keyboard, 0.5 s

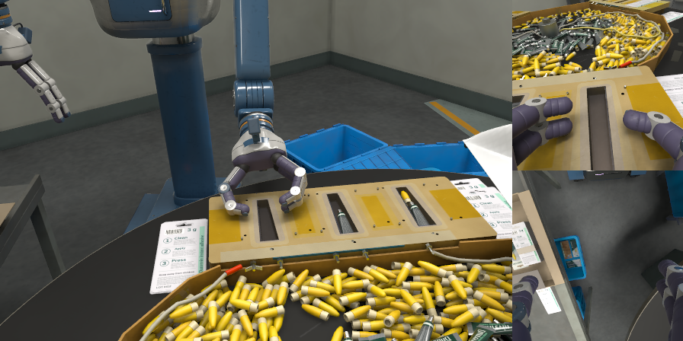R -427 279 738, -1 100 0, 100 1 -10, 126, tips 0 -75 146, 12 74 147, -12 74 147. L -6 404 583, 6 47 -88, -99 14 0, 48, tips 0 33 130, 12 -32 131, -12 -32 131. Camera 460, -3 49 87, 100 5 0

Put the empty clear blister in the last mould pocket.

L> d17 r23 w7 l1 z41 thumb 0 20 16 index 0 -21 16 middle 0 -21 15
